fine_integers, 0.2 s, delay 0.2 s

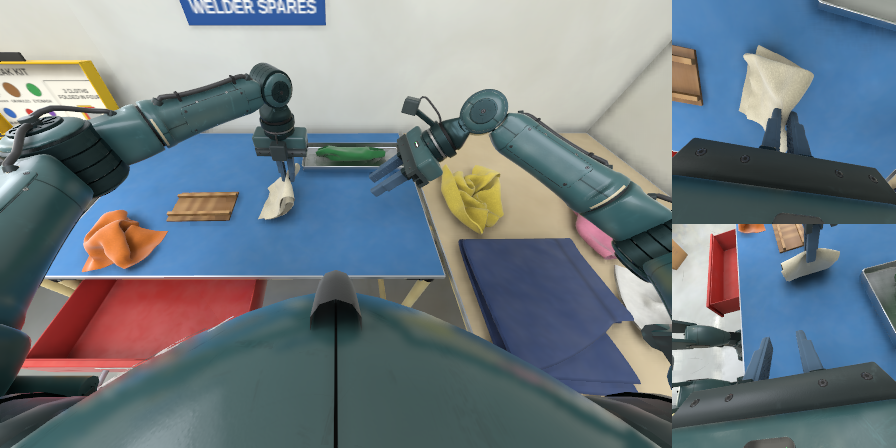R 469 -87 958, 1 71 -70, 100 -1 0, 34. L 557 122 905, 1 1 -100, -1 -100 -1, 10. Base. Head 0 52. Camera 105 0 1277, 62 0 -78, 0 -100 0
46878,-8693,95832,-17706,-17477,-7390,3392,55710,12176,90506,-31266,215,-82,966,0,0,0,-4,8994

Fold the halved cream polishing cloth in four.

46876,-8682,95844,-17710,-17481,-7389,3392,54657,15772,95227,-31852,102,-9,567,0,-3,2,-1,8988
